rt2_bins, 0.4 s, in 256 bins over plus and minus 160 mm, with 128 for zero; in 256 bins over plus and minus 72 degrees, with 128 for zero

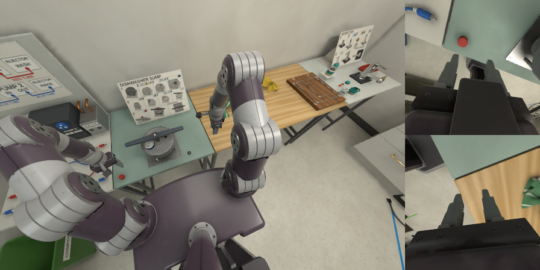R 383 -242 1020, -1 0 -100, 98 -17 -1, 37. L 367 335 980, -1 -1 -100, 24 -97 1, 53. Base. Camera 5 -23 1691, 47 -18 -86, -36 -93 0

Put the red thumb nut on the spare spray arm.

0 128 128 128 128 128 128 153 125 146 80 128 128 143 111 128 128 128
